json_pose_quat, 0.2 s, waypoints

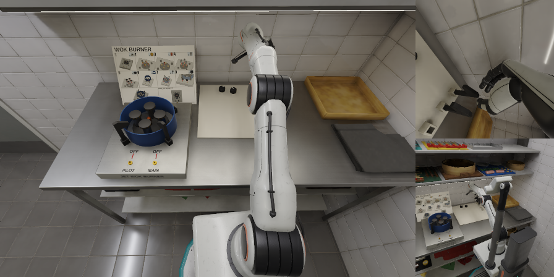R 898 -261 163, -6 -64 -76, 100 -10 0, 29, tips 21 41 177, 33 92 178, 9 91 178, -14 57 94, -31 56 84. Base. Camera 17 149 711, 60 -6 -80, -10 -100 0
{"arm": {"position": [0.898, -0.261, 0.163], "rotation": [0.230, 0.695, 0.632, -0.254], "gripper": 0.029, "thumb": [0.021, 0.041, 0.177], "index": [0.033, 0.092, 0.178], "middle": [0.009, 0.091, 0.178], "ring": [-0.014, 0.057, 0.094], "little": [-0.031, 0.056, 0.084]}, "base": [0.000, 0.000, 0.000]}

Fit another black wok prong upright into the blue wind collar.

{"arm": {"position": [0.897, -0.261, 0.139], "gripper": 0.015, "thumb": [0.022, 0.049, 0.177], "index": [0.033, 0.084, 0.178], "middle": [0.009, 0.084, 0.178], "little": [-0.030, 0.056, 0.084]}}
